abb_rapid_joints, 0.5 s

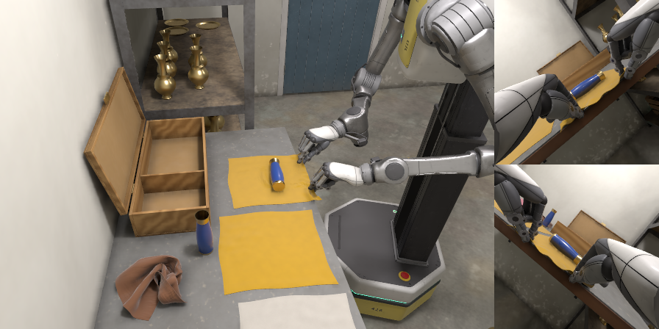R joints 17 7 -84 91 -53 -52 81, 392 215 7, 46 33 -82, 67 47 57, 0, tips 18 51 135, 17 65 137, 7 49 68, -11 46 60. L joints -44 11 -6 121 -24 -6 33, 341 353 9, 57 5 -82, -82 -7 -57, 0, tips 18 -51 135, 17 -62 137, 7 -48 72, -11 -44 64. Torso joints 788. Base. Camera 365 1200 742, 18 -77 -61, -98 -22 0
T_ROB_R: MoveAbsJ [16.7,6.7,-83.6,90.9,-53.3,-52.5,81.3], vmax, fine, tool0;
T_ROB_R: g_MoveTo 0.0;
T_ROB_R: Set_thumb [18.5,50.6,134.7];
T_ROB_R: Set_index [16.7,64.7,136.6];
T_ROB_R: Set_middle [7.0,49.2,67.7];
T_ROB_R: Set_ring [-10.9,46.4,60.0];
T_ROB_L: MoveAbsJ [-43.8,10.8,-6.5,120.6,-23.6,-6.5,32.8], vmax, fine, tool0;
T_ROB_L: g_MoveTo 0.0;
T_ROB_L: Set_thumb [18.5,-50.6,134.7];
T_ROB_L: Set_index [16.9,-62.2,136.8];
T_ROB_L: Set_middle [6.8,-47.8,72.4];
T_ROB_L: Set_ring [-10.7,-44.3,63.6];
Set_torso [788.0];
Set_base [0.0,0.0,0.0];

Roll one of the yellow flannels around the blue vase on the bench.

T_ROB_R: MoveAbsJ [20.8,4.8,-81.7,97.9,-36.5,-59.9,69.2], vmax, fine, tool0;
T_ROB_R: g_MoveTo 0.1;
T_ROB_R: Set_thumb [21.3,72.5,125.8];
T_ROB_R: Set_index [21.6,38.9,125.7];
T_ROB_R: Set_middle [7.0,49.0,67.3];
T_ROB_R: Set_ring [-10.9,45.5,60.5];
T_ROB_L: MoveAbsJ [-40.9,22.7,-10.1,129.1,-18.3,-23.9,37.9], vmax, fine, tool0;
T_ROB_L: g_MoveTo 0.5;
T_ROB_L: Set_thumb [20.8,-73.2,125.6];
T_ROB_L: Set_index [21.9,-36.2,126.1];
T_ROB_L: Set_middle [6.9,-49.0,68.0];
T_ROB_L: Set_ring [-10.7,-47.2,60.0];
